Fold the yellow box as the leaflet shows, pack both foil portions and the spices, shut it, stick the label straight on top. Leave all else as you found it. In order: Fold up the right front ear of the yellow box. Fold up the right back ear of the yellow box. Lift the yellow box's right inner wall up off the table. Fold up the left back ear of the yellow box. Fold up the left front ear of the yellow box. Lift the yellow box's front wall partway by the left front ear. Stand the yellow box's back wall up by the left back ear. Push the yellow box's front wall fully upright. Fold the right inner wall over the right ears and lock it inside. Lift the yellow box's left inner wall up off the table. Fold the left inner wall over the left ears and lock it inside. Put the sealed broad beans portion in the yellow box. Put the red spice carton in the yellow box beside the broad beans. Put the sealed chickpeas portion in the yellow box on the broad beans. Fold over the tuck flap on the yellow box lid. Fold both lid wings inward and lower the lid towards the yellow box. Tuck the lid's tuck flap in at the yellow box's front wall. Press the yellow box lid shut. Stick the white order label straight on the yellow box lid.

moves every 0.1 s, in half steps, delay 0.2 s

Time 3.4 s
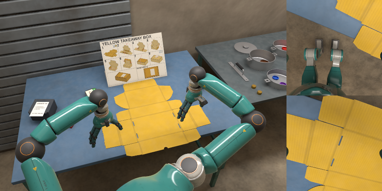C543 R557722453499600500418500442126t500425646i512574647m488574647e609689405 L455719416501600501582499557126t500575645i512426647m488426647e401673365

hold
R500496500 L500496500
R500488500e500504507 L500488500e499500504
R501476498e501500511 L501474498e499494504
R500466500e501490511 L501464498e502482504
R500458500500500500500e497482513 L500456500502500501500e504474501
R500450500e496482515 L500452500e506470499
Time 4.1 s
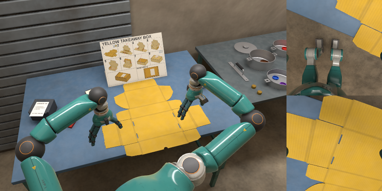C543 R557718453499600500418500442126t500425646i512574647m488574647e609689407 L455714416501600501582499557126t500575645i512426647m488426647e401672366

R500454500e497478510 L500454500e506468499
R500460500502500501500e498474506 L500460500e504468498
R500464500e500472503 L500464500e504468498
R500462500e499470504 L500462500e504466498
R500458500e499464504 L500458500e505462496
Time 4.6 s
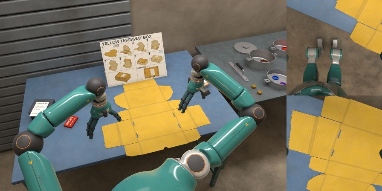C543 R557706453499600501419500442126t500425646i512574647m488574647e608683410 L455702416500600502582499557126t500575645i512426647m488426647e402664366

R500452500e499456502 L501452498e506458495
R501454498e500454497 L501452498e506458495
R501460498e501458498 L500458500502500501500e506460495
R500458500e501458498 L500458500e508458493
R500458500e501458498 L500458500e509458492
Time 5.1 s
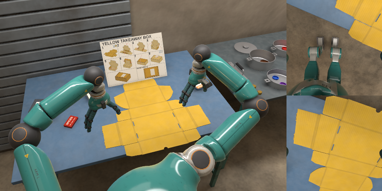C543 R558694453499600501419500442126t500425646i512574647m488574647e608673410 L456690416500600502582499557126t500575645i512426647m488426647e404653365

R500462500e501462498 L501462498e508462493
R500462500502500501500e501462498 L501462498e509460492
R500462500e502460497 L500460500e510460490
R500462500e502456497 L500462500e511460489
R498460499e502446494 L500462500e514458485
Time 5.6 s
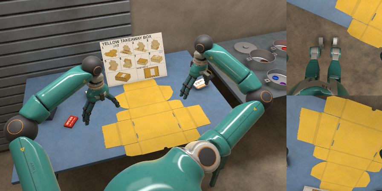C543 R558683453498600502418500442126t500425646i512574647m488574647e608662410 L456679416499600502582499557126t500575645i512426647m488426647e406642362

R497468500498500499500e504440488 L499470502e515460484
R499482502e504446488 L498484503498500499500e514472485
R499494504498500499500 L498498503497500498500
R499502504498500499500 L498506503
hold
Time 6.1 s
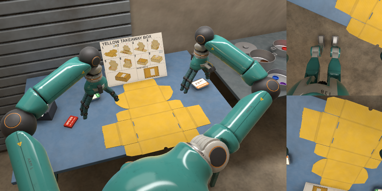C543 R557674453499600501418500442126t500425646i512574647m488574647e609648408 L455671416500600502582499557126t500575645i512426647m488426647e410632359

hold
hold
hold
L500498500 B500499499
B501496496
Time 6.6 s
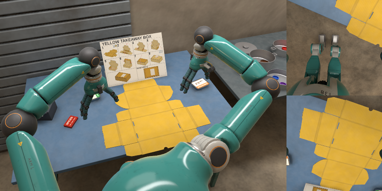C543 R557675453500600500418500442126t500425646i512574647m488574647e609646408 L455672416501600501582499557126t500575645i512426647m488426647e410632359

B503490491
R502500501 B504484485
B505479480
B507475476
B508472472
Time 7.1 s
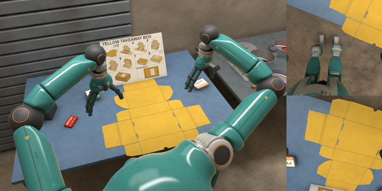C543 R565675455500600500417500445126t500425646i512574647m488574647e614646408 L462672422501600501584499554126t500575645i512426647m488426647e414632364

B508469469
B508466467
B509464466
B509463465
B509464465
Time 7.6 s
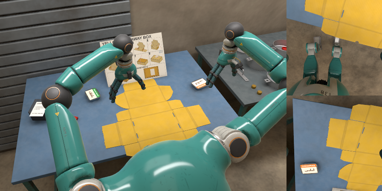C543 R588675460500600500411500454126t500425646i512574647m488574647e634646408 L482672437501600501589499546126t500575645i512426647m488426647e430632386

B509465466
B508467468
B507469470
B507473473
B506477477
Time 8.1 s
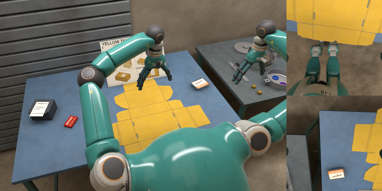C543 R623675463499600500406499467126t500425646i512574647m488574647e658647405 L515672454501600501595499533126t500575645i512426647m488426647e453632409

B505481482
B504486487
B502492492
hold
hold
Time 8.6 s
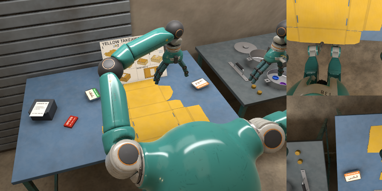C543 R640675462499600500404499473126t500425646i512574647m488574647e673647401 L531672461501600501597499526126t500575645i512426647m488426647e469632422

hold
hold
hold
hold
hold
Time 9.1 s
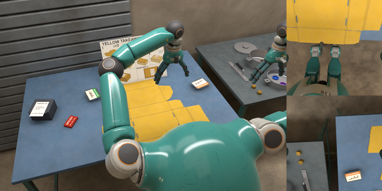C543 R640675461500600500404500474126t500425646i512574647m488574647e673646401 L532672461501600501597499526126t500575645i512426647m488426647e470632423

hold
hold
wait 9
L504502498500500497500
L508504496499502494500
L515508494498504493500e498498499
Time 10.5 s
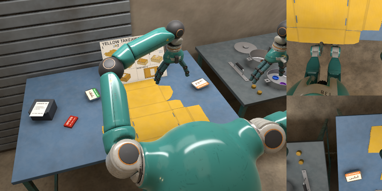C543 R641675461499600500404500474126t500425646i512574647m488574647e673646401 L532672461501600501597499526126t500575645i512426647m488426647e470632423

L522508491496506489500e497498498
L527510488494506485500e496500499
L531514486495506481500e490504500
L536512482494506478500e488504499
L540512478491508476500e488504499
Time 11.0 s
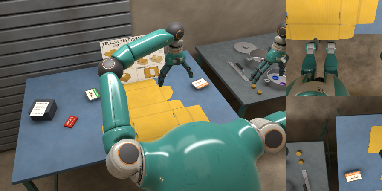C543 R641675461499600500404500474126t500425646i512574647m488574647e673646401 L537674459509600497597491522126t500575645i512426647m488426647e469632423

L545512474489506471500e487502497
L549510472489504469500e484504498
L552504472488504466500e484504498
L554504469486502462500e481508498
L554496469485496461500e481504495
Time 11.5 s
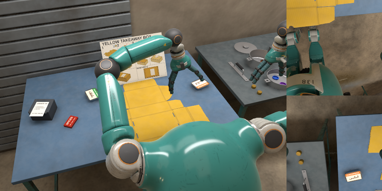C543 R641675461499600500404500474126t500425646i512574647m488574647e673646401 L549677453532594488594470518126t500575645i512426647m488426647e466633422

L555488471483492459500e481504495
L554486476480488457500e480506497
L552478482477482457500e478506496
L549466489474474458500e479502494
L544458498469466459500e479500491
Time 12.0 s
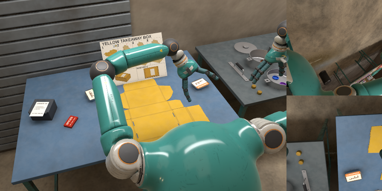C543 R641675461500600500404500474126t500425646i512574647m488574647e673647401 L565675444565573477576442529126t500575645i512426647m488426647e461634422

L536456512462460461500e480500493
L527450523457456464500e482496491
L519452535450452470500e484494491
L511450541447450474500e487486487
L503456545443450476500e489486489
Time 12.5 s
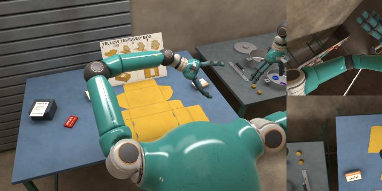C543 R641675461500600500404500474126t500425646i512574647m488574647e673647401 L576663446592538487536437569126t500575645i512426647m488426647e456634420

L495464549439450478500e490486490
L490468550435452480500e491482488
L482476549433452482500e491484488
L477490550432452483500e491484488
L470502550432450483500e493486490
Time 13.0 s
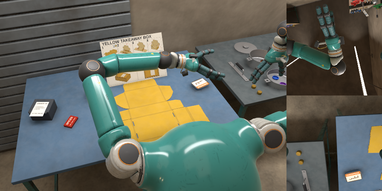C543 R641675461500600500404500474126t500425646i512574647m488574647e673646401 L577652457597519514491477597126t500575645i512426647m488426647e453630417

L461518551430448487500e492492491
L451536551432446491500e490496493
L440562552432442496500e493506500
L431582551438442503500e490524507
L427592543447448513500e492536514
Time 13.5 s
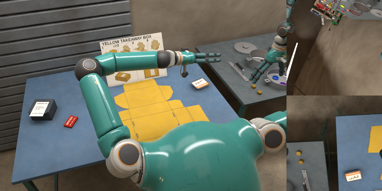C543 R641675461499600500404500474126t500425646i512574647m488574647e673646401 L567654473584528547445545571126t500575645i512426647m488426647e451627414

L426596534457458520500e492546517
L425600526462466524500e493556520
L427596517468472526500e494560518
L427598510469478527500e494566518
L429590501469482527500e495564514
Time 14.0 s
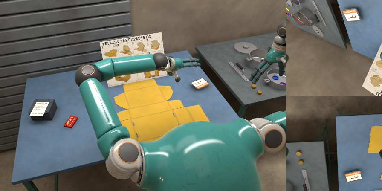C543 R641675461499600500404500474126t500425646i512574647m488574647e673646401 L548677484556559558420558518126t500575645i512426647m488426647e449637418

L430590492469484527500e496566512
L434580485471488525500e497562508
L436578479470490523500e495562506
L442568473470494520500e498556503
L447562470471496518500e499552502
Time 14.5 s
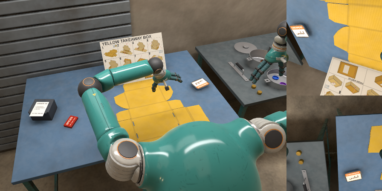C543 R641675461499600500404500474126t500425646i512574647m488574647e673646401 L526705484526587543407534486126t500575645i512426647m488426647e447655421

L454552468472496517500e498544499
L458550466473496515500e500544500
L463540469476498512500e500538497
L466534472480500510500e500534497
L472526474481500508500e500528497
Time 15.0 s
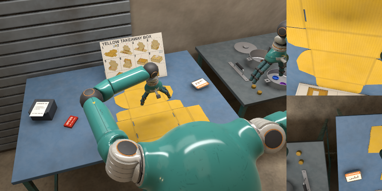C543 R641675461500600500404500474126t500425646i512574647m488574647e673647401 L512721475509598519404514475126t500575645i512426647m488426647e446669421

L480524477484500508500e501524498
L485516483488500506500e501516498
L490510487492500504500e500512497
L493506492494500501500
L498502496
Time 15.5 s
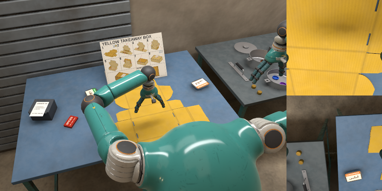C543 R641675461500600500404500474126t500425646i512574647m488574647e673647401 L505728469502600504404503474126t500575645i512426647m488426647e445676420

hold
L500500500
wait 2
R499502502
R494504501500498503500
R489508501500494507500
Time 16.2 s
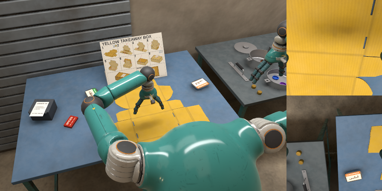C543 R641675461499600500404500474126t500425646i512574647m488574647e673647401 L504729467501600500403501474126t500575645i512426647m488426647e445677420

R480512503501492511500 L500500500
R472516504502488517500
R465518503503486520500
R456522504503484525500
R449522504504482531500
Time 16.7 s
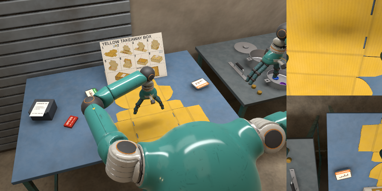C543 R635678462489599501406490466126t500425646i512574647m488574647e674648400 L504729467501600500403501474126t500575645i512426647m488426647e445677420

R442522503504482534500
R435520503506482538500e507524498
R429516504508482542500e507528498
R422512503509482547500e507528498
R419506504510486550500
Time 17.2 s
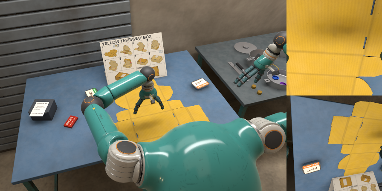C543 R619684463460592502420466450126t500425646i512574647m488574647e675652399 L504729467501600500404501474126t500575645i512426647m488426647e445677420

R418496505511490554500
R418492508512494557500
R423484514513500558500
R430478519512508560500e506538492
R438474525509514560500e505540496
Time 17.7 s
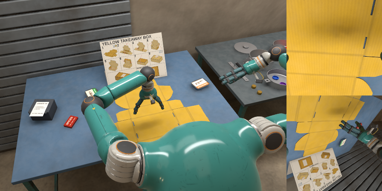C543 R598683465425566503446442439126t500425646i512574647m488574647e677659398 L504729467501600500403501474126t500575645i512426647m488426647e445677420

R449474534507520556500e500542497
R457480543504528554500e500544500
R470490550498534549500e499544502
R480502555492540544500e497552500
R486516557484542541500e494556505
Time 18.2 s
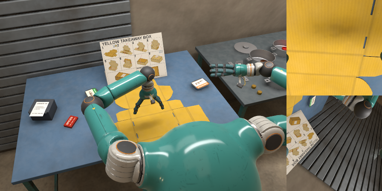C543 R581675475404514524474424440126t500425646i512574647m488574647e678669398 L504729467501600500403501474126t500575645i512426647m488426647e445677420

R486530555474542538500e490556510
R481550548459538534500e485560516
R469554534450530530500e480560520
R454568518443520525500e473562525
R437578500441510518500e470556533
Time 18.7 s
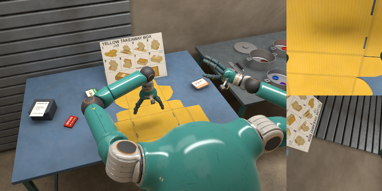C543 R576683490418493557487406470126t500425646i512574647m488574647e675684401 L504729467501600500403501474126t500575645i512426647m488426647e445677420

R422588480440502507500e466548537
R414586462444494495500e463538542
R419580445454486478500e465522546
R436574439469480461500e471506548
R458558440484476452500e478490546
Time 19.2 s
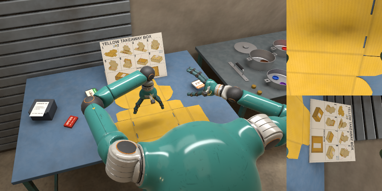C543 R557705486421519558492403522126t500425646i512574647m488574647e667699410 L504729467501600500403501474126t500575645i512426647m488426647e445677420

R479546446494474448500e482480544
R496540449499472446500e484474541
R508538453500470447500e485476536
R515530454503468450500e486476532
R521528453504468452500e485476529
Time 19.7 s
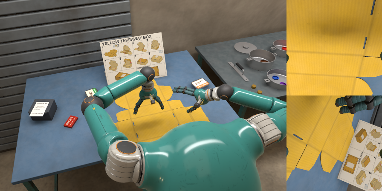C543 R549721470429560536445420525126t500425646i512574647m488574647e660698422 L504729467501600500403501474126t500575645i512426647m488426647e445677420

R527522455501468456500e487476527
R532516459502468458500e488478526
R534512463500470460500e489482524
R534508466500472464500e487482520
R533504470500474470500e491482516
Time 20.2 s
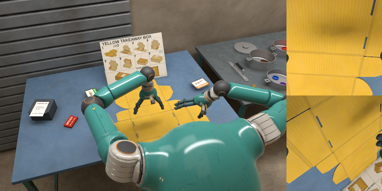C543 R557728458452585520413451501126t500425646i512574647m488574647e657691429 L504730467501600500403501474126t500575645i512426647m488426647e445677420

R531504476499478474500e492486514
R529502479498480476500e492488514
R525498484499482479500e491488511
R520498487499486484500
R514500491500490487500
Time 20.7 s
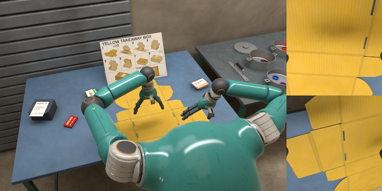C543 R565729451471595511405473483126t500425646i512574647m488574647e655687433 L504729467501600500403501474126t500575645i512426647m488426647e445677420

R510500493499494492500
R504500498
R502500501
hold
hold
R500530500t500503500i500497500m500497500 L500530500t500497500i500503500m500503500
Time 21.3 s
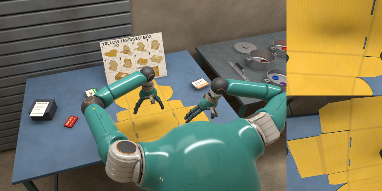C543 R569729448480598509405482475126t500425646i512574647m488574647e654685435 L504729467501600500403501474126t500575645i512426647m488426647e445677420

R500562500t500512500i500489500m500488500 L500562500t500495500i500505500m500505500
R500574500i500488500 L500576500t500495500i500505500m500505500
R500568500t500510499i500489499m500489499 L500568500t500496500i500504500m500504500
R500558497t500507499i500490499m500490499 L500558500t500496500i500504500m500504500
R498542499t500506500i500489500m500489500 L500544500i500504500m500504500
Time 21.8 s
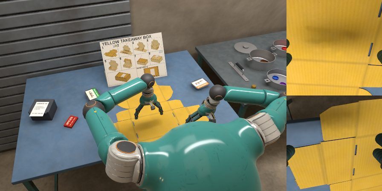C543 R569741449480598509405482475110t500436646i512563647m488562647e654691432 L504742467501600500404501474122t500570646i512431647m488431647e446683419

R500522500t500506500i500488500m500488500 L498522499t500497500
Rt500506500i500487498m500487498 Lt500495501i500504501m500504501
R500500500501500498500t500507500i500488494m500488494 L500500500t500499500i500500499m500500499
R500500500t500508500i500487488m500487488 Lt500495501i500505501m500505501
Rt500509499i500488486m500488486 Lt500502499i500499499m500499499
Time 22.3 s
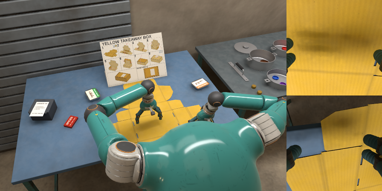C543 R569749448479597509405482475086t500445646i512547646m488547646e654695430 L504749467501600500403501474112t500565646i512436647m488436647e447688418

Rt500509496i500494492m500494492
Rt500510492i500497495m500497495 Lt500503499
Rt500510489i500498498m500498498
Rt500511490i500501500m500501500
Rt500508498i500497498m500497498
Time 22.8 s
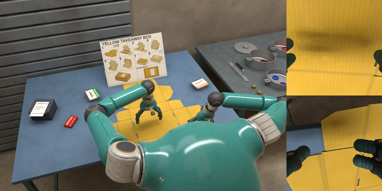C543 R569749448480598509405483475055t500460640i512531632m488531632e654696430 L504749467501600500404501474112t500565645i512436646m488436646e447688418

Rt500509500i500492497m500492497
Rt500498499i500499499m500499499
R500502500t500499495 L500502500
R500522500t500498498i500501501m500501501 L500514500
R497544500t500505498i500495499m500495499 L500530500
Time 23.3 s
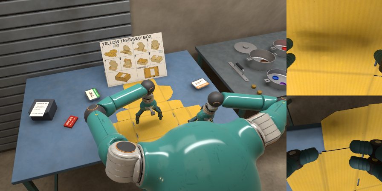C543 R569749448480598509405483475038t500471634i512526629m488526629e654696430 L504749467501600500404501474112t500566645i512436646m488436646e447688418

R497554500t500498499i500500501m500500501 L500536500
R497552500t500500498i500502501m500502501 L500534500
R493538500m500504501 L500528500
R487522497t500500499 L500520500
R484514495i500501500 L497518500
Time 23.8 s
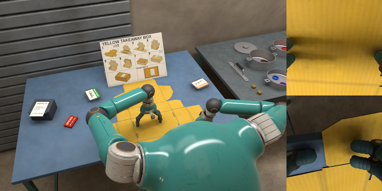C543 R568760449480598509405483475042t500469630i512528631m488528631e653701428 L504757467501600500404501474113t500566645i512436646m488436646e448691417

R480512493 Lt500498501
R482510494t500500503 Lt500497501
R484508495t500500504 Li500500501m500500501
R485502496 Lt500496501
R487494497t500501504
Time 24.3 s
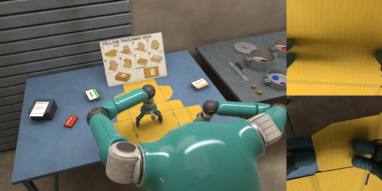C543 R565761448482598510404485475044t500469627i512529631m488530631e650704429 L504757467500600500404500474114t500567645i512436646m488436646e449691417

R490484497 Lt500495502
R491476498t500505502
R488466499t500507500
R481460498t500508499 Lt500494502
R471456495t500509497
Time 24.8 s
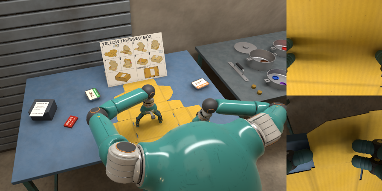C543 R564757447481598509405484475049t500464633i512529631m488530631e649704431 L504757467500600500403501474114t500567645i512436647m488436647e448692417

R459452491t500510496
R446456489t500511495 Lt500493502i500499500
R441466485t500501498 Lt500492502
R435482483t500497500
R432500483 Lt500491502
